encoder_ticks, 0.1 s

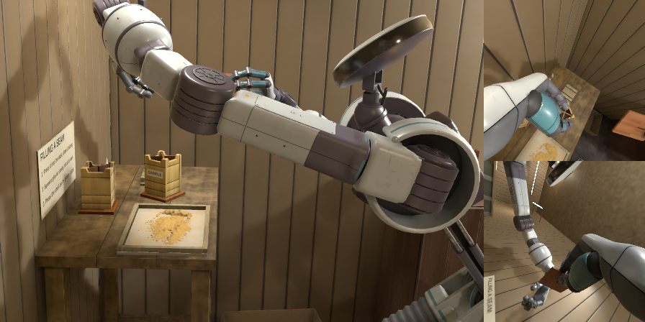R joints 16 51 50 133 159 -36 -115, 514 -372 1183, 90 43 9, -37 62 69, 0, tips 21 48 153, 30 65 155, 6 67 154. L joints 142 2 -77 56 118 -89 39, 735 -257 1185, -66 -18 -73, -67 58 47, 21, tips 21 -37 153, 30 -78 154, 6 -78 154. Torso joints 284. Base. Camera 446 1395 1444, 2 -96 -27, -100 -3 4
2232,2624,2613,3565,3857,1643,736,0,21,48,153,30,65,155,6,67,154,3666,2069,1176,2680,3395,1036,2488,21,21,-37,153,30,-78,154,6,-78,154,284,0,0,2048

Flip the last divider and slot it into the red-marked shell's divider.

2264,2583,2598,3574,3832,1637,748,0,26,81,138,28,39,142,6,60,151,3629,2067,1212,2683,3476,1032,2586,21,21,-37,153,29,-79,154,6,-78,154,285,0,0,2048
